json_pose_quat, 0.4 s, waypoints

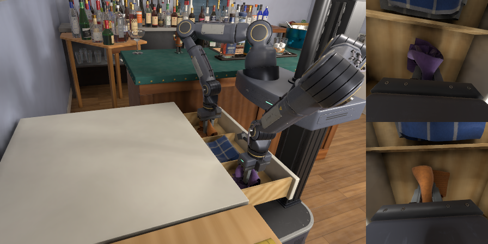R 282 -194 682, 0 3 -100, 100 -1 0, 21. L 305 171 681, 0 -4 -100, -100 1 0, 21. Base. Camera 837 680 1301, -37 -79 -49, -91 41 4
{"right": {"position": [0.282, -0.194, 0.682], "rotation": [0.012, -0.712, -0.702, -0.012], "gripper": 0.021}, "left": {"position": [0.305, 0.171, 0.681], "rotation": [0.014, 0.702, -0.712, 0.014], "gripper": 0.021}, "base": [0.000, 0.000, 0.000]}

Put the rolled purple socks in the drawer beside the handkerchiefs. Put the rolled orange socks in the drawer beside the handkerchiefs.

{"right": {"position": [0.283, -0.194, 0.681], "gripper": 0.034}, "left": {"position": [0.306, 0.171, 0.681], "rotation": [0.013, 0.702, -0.712, 0.014], "gripper": 0.034}}
